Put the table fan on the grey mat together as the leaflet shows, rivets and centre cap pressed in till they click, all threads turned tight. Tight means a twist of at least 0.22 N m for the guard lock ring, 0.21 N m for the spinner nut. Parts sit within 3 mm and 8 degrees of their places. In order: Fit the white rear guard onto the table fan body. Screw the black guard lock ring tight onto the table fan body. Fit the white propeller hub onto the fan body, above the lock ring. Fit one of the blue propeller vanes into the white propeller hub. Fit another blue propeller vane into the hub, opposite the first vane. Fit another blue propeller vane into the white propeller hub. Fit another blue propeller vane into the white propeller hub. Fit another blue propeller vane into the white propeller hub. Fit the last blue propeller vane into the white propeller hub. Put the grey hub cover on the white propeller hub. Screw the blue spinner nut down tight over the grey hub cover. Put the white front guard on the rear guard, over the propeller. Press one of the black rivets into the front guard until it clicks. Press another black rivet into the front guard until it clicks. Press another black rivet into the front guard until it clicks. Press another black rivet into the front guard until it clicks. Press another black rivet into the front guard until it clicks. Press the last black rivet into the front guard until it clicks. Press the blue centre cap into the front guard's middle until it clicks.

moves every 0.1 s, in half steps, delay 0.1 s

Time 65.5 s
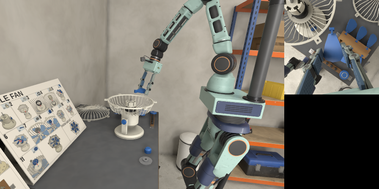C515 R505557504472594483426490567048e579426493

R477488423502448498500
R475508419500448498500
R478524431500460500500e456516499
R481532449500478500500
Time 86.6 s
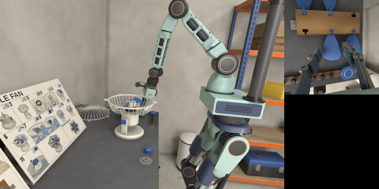C515 R505598522476594525486471595060e541449485

R500512500
hold
R500502500
R500500500500500500460
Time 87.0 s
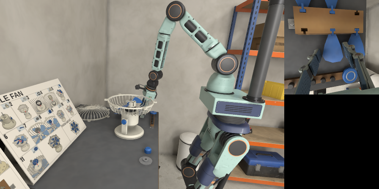C515 R505601522476594525486471595060e539451487

R500500500500500500460
R500500500500500500460
R500500500500500500460
R500500500500500500490
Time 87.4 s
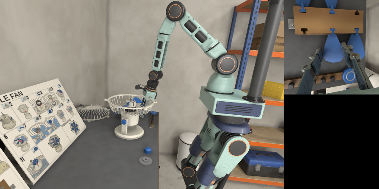C515 R505601522476594525486471595050e539451487

R500500500500500500490
R500500500500500500490
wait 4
R500490500
R500480500
R500472500
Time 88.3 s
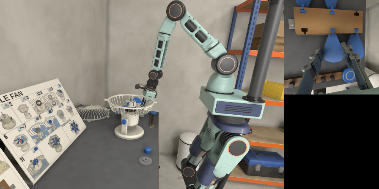C515 R505600522476594525486471595050e539451486

R500466500
R504450494
R509434485
R516414473500498498500
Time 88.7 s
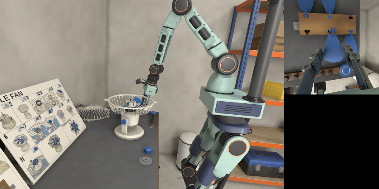C515 R506590521476594525486471595050e545444483

R524400459498496498500
R525398444498494498500
R522400433498494496500e613446439
R517410421500496494500e610456467
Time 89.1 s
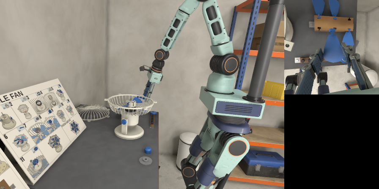C515 R511568511476594523482473595050e565430471

R511420413500496494500
R500438402500494496500
R489458388498494496500
R481484383498496496500
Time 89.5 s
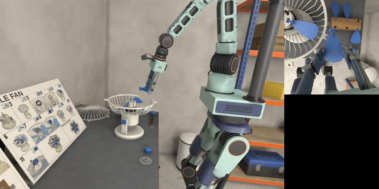C515 R512553491478595521478474594050e587423467

R477506381498494498500
R482526399
R485534423498498498500
R491534454
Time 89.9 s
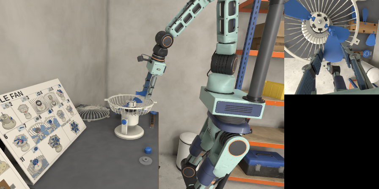C515 R508555467479596520475475594050e585424458

R497528484
R500514498
hold
R500500500
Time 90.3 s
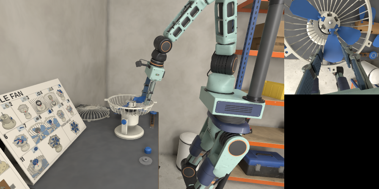C515 R507560463479596519474476594050e580427453

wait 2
R500502500
R500502498
R500504498
R500506498
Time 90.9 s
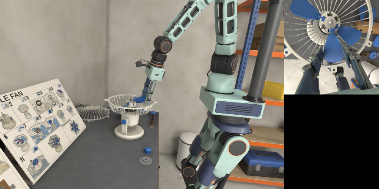C515 R507560463479596519474476594050e580427452

R500508500
R500510500
R500510500
R500506500
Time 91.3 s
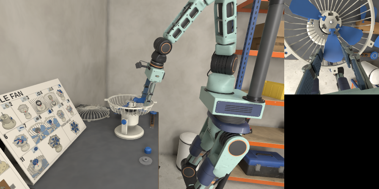C515 R507562463479596519474476594050e579428451

hold
hold
R500502500
R500506500
R500510500
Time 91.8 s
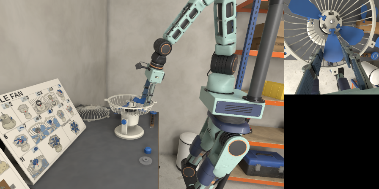C515 R507563463479596519474476594050e578428451

R500514500
R500512500
R500506500
R500502500
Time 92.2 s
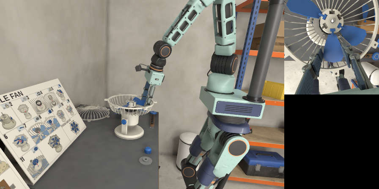C515 R507565463479596519474476594050e576429450

R500502500500500500510
R500500500500500500506
hold
hold
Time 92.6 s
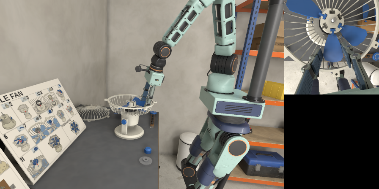C515 R507565463479596519474476594056e576429449

hold
hold
R500486500
R500472500
R500458500
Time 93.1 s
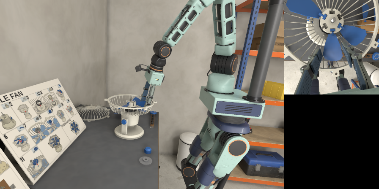C515 R507564463479596519474476594056e577429450

R498450502
R493454512
R488462527498500498503
R475472552491502488500
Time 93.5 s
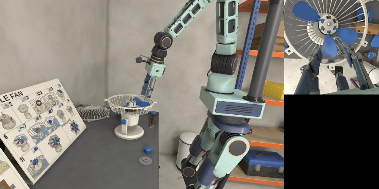C515 R507554464479596519474476594056e583425456

R461480578485502481500
R452492597481504475500
R452504601476506473500e397540522
R450516603474508471500
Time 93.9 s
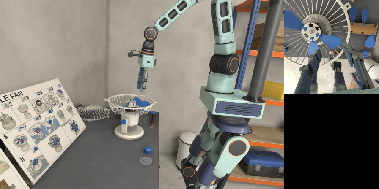C515 R499549480492599509474489596059e574427462

R446526603472510472500
R446538599472512472500
R447550595474512473500
R449564587481508483500
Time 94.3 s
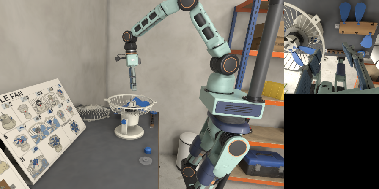C515 R488555502515598488482514597059e545444474

R449574579489506491500
R448582569
R447590561
R453590547
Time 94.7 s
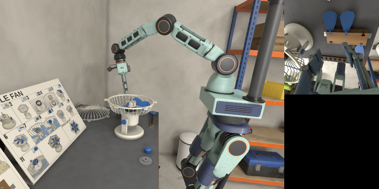C515 R477570520524594477488526596059e527470492

R460584532
R475564517
R488542507
R496518500
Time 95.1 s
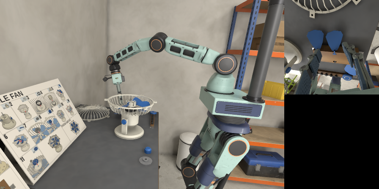C515 R469588528524594477488526596059e522490501

hold
R498500500
R498500500500500500500
hold
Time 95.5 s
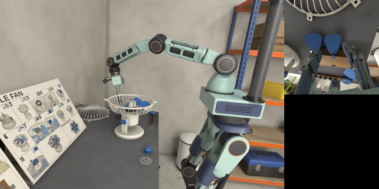C515 R468590528523595478488525596059e522491501

hold
R502512498502498502500
R504524498
R502528498502498500500
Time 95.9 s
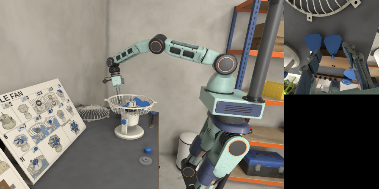C515 R468591528523595478487525596059e521491501

R500530500
R500530500
R500526500
R500520500
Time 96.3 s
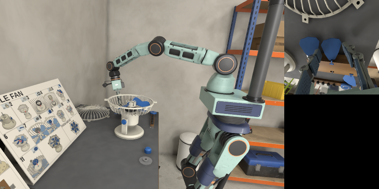C515 R469598528523595479486524596059e521495501

R500512500
hold
R500502500
R500500500500500500460
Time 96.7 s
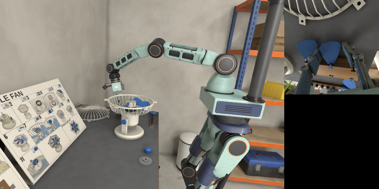C515 R469601528523595479487524596059e520497501

R500500500500500500460
R500500500500500500460
R500500500500500500460
R500500500500500500490
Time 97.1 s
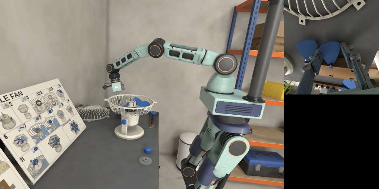C515 R469601528523595479487524596050e520497501

R500500500500500500490
R500500500500500500490
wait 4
R500490500e498496492
R500478500
R500470500
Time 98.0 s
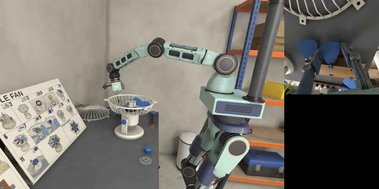C515 R469599528523595479487524596050e520496501

R500466500
R499452490
R497436476
R496414458500496500500
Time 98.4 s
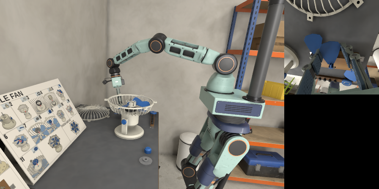C515 R469590527523595479487524596050e521490499

R495400444500494500500
R496394434500494500500
R500400426498494500500
R499408416498494500500
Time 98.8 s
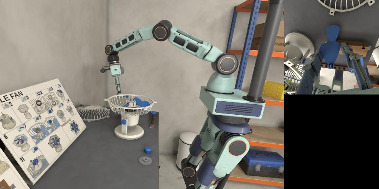C515 R468568514522596480483524596050e524474490

R503420408500494500500e525446440
R504434396500494500500e526450436
R505454387498494500500e527460440
R507480383498494500500
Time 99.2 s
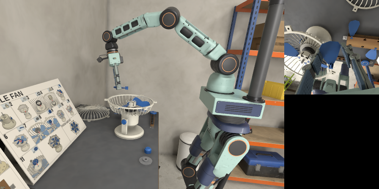C515 R468552492522596481478523595050e531461477

R509502381498494500500
R510524395
R507538421500498502500
R503538456
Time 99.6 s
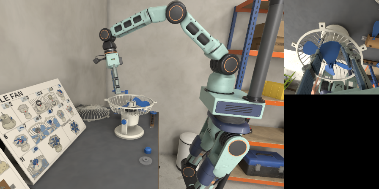C515 R470554468522596482475524594050e535456465

R501530482
R502516496498500500500
R500504500
hold
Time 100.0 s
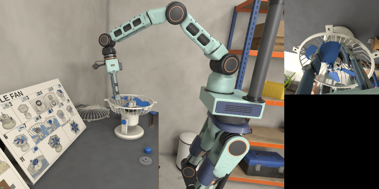C515 R470559464522596481474524593050e534457463

R500500500
hold
R500502502
R500502504
R502504504
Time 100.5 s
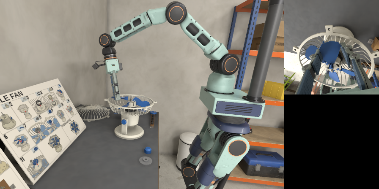C515 R470560464522596481474524593050e534457463

R502504500
R500508500
R500510500
R500510500
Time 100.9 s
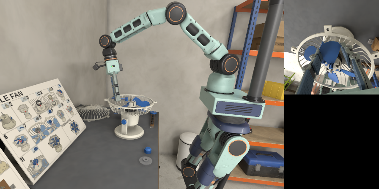C515 R471561464522596481474524593050e534458463

R500506500
hold
hold
R500504500
R500506500
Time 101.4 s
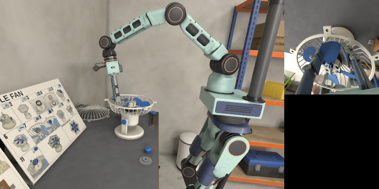C515 R471562464522596481474524593050e534458463

R500510500502500502500
R500512500
R500510498502500502500
R500508498
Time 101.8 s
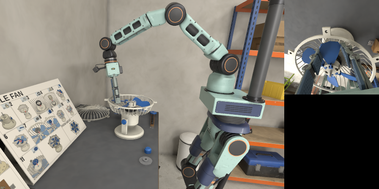C515 R471564464521596482474523594050e533458462

hold
R502500500500500500510
R500500500500498500506
R500500500
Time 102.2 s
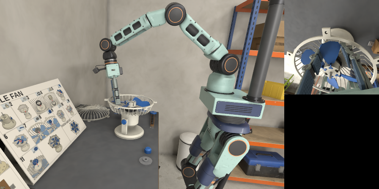C515 R471565464520596483474522594052e533458462

R500500500500500500500
hold
hold
hold
R500486500
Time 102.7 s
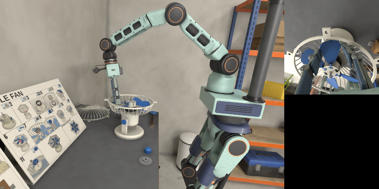C515 R471565464520596483473522594056e533458462

R500470500
R500456502
R500450504e514482495
R505456512e514482499
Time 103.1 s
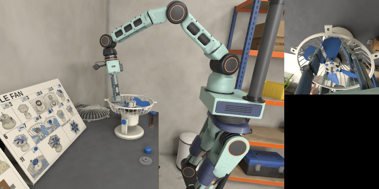C515 R471559464520596483473522594056e535456462

R512466525
R525474557
R539480586500500500503
R546492601
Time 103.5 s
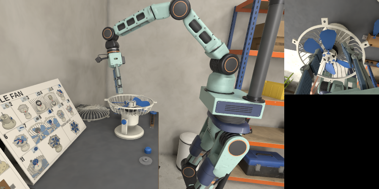C515 R474551471520596483473522594056e539451464

R548506609
R551520611502500500500
R548532605504502504500e510492529
R548544605515504515500
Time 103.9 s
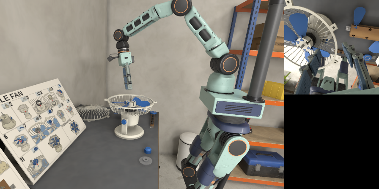C515 R484552494519597483473522594059e543446474

R548552599524506529500
R548562595532508538500
R547570591536512540500
R545576586536514538500
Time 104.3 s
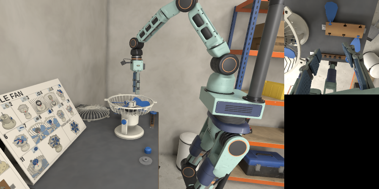C515 R495564517500600497475503597059e550440477

R543578580532514534500
R540580566521510521500
R535576550513506509500
R518558527
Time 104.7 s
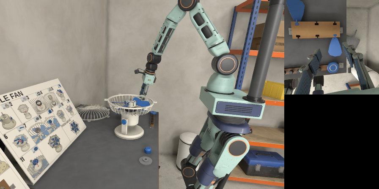C515 R505581534478596520487477596059e552439489

R507540510
R500518500
hold
hold
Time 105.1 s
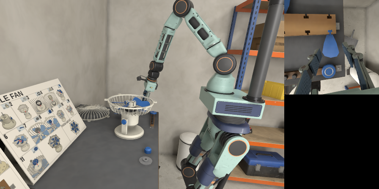C515 R507590538477595522488474596059e550444499

R500512502500498502500
R498524504
R498530504
R498530500
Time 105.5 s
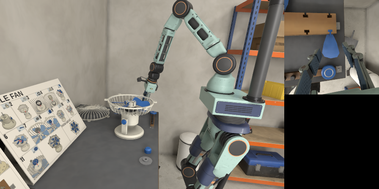C515 R507593538476595522487474596059e549446502

R498528498
R500524500
R500518500
R500514500
